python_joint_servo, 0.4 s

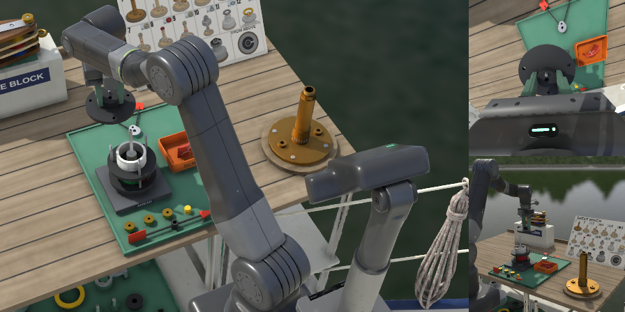R joints -16 45 61 0 73 28, 661 103 245, 1 0 -100, -21 -98 0, 37. Torso joints 522. Base. Camera -601 515 1580, 56 -34 -76, -46 -89 6
arm.servo_j([-0.278, 0.792, 1.069, -0.005, 1.270, 0.491])
arm.gripper.move(0.037)
torso.move(0.522)
base.move(0.000, 0.000, 0.000)

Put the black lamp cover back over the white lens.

arm.servo_j([-0.291, 0.617, 1.348, 0.005, 1.175, 0.589])
arm.gripper.move(0.000)
base.move(0.000, 0.000, 0.001)
